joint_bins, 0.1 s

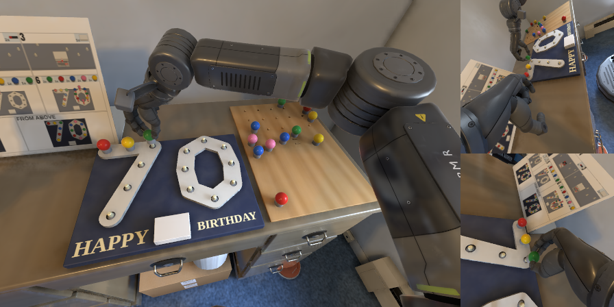R joints 120 16 -97 83 91 -53 20, 606 64 77, 0 0 -100, 65 76 0, 19, tips 14 29 124, 23 64 125, 6 63 125, -10 43 56, -22 42 51. L joints 99 82 -55 108 118 -85 -31, 440 343 153, 0 0 -100, -47 88 0, 32, tips 16 -15 108, 16 -79 109, 6 -44 74, -10 -40 66, -21 -39 59. Torso joints 110. Base. Head -15 33. Camera 224 -21 410, 62 -22 -75, -25 -97 8

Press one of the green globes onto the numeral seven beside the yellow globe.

128 129 128 130 127 128 129 11 128 128 128 128 128 128 128 128 128 128 128 128 128 128 128 128 128 128 128 128 128 128 84 128 128 128 128 128 128 128 128 128 128 128 128 128 128 128 128 128 128 128 128 128
